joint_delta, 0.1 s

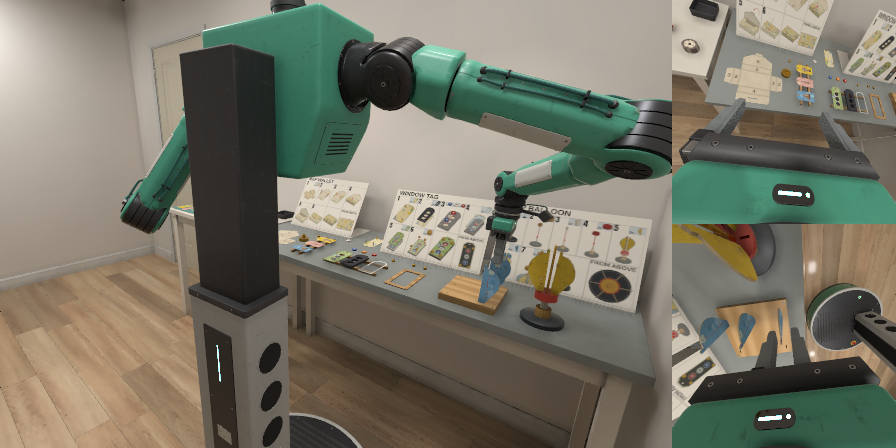R joints 24 73 -51 111 68 -71 -53, 432 -433 175, 0 4 -100, -100 3 0, 21. L joints -29 19 59 121 78 -80 145, 330 560 302, 76 -22 -61, -17 -97 15, 110. Torso joints 854. Base. Camera -557 -529 500, 81 53 -26, 55 -83 2

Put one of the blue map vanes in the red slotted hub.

R495497500502493502534500 B500500500
